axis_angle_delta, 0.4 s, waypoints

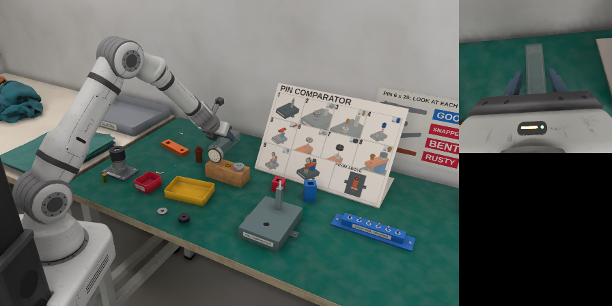R 680 -343 49, 68 -25 -69, -33 -94 1, 55. Camera -673 -610 746, 86 16 -49, 18 -98 0

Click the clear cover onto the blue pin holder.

position: 0.0 0.0 -2.0
